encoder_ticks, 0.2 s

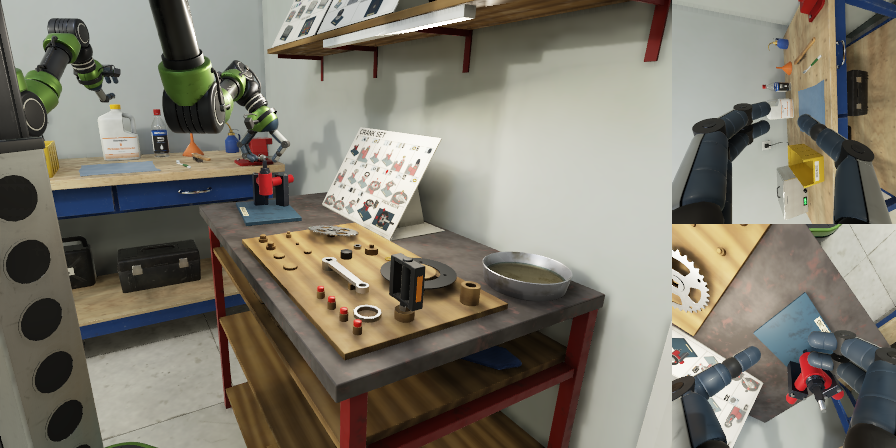R joints -17 17 90 -42 -110 -92, 555 -152 1038, 1 0 -100, -8 100 0, 46, tips 0 -32 129, 12 31 130, -12 31 130. L joints 20 8 124 0 -99 0, 610 413 1241, 90 33 -30, -29 -10 -95, 30, tips 0 24 145, 12 -23 146, -12 -23 146. Torso joints 802. Base. Camera -504 -705 1223, 91 29 -30, 31 -95 1
1859,2243,3074,1568,794,1002,46,0,-32,129,12,31,130,-12,31,130,2276,2137,3457,2047,918,2046,30,0,24,145,12,-23,146,-12,-23,146,802,0,0,2048

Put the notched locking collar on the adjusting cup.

1889,2125,3210,1563,789,970,47,0,-32,129,12,32,130,-12,31,130,2275,2138,3456,2046,918,2046,30,0,24,145,12,-23,146,-12,-23,146,802,0,0,2048
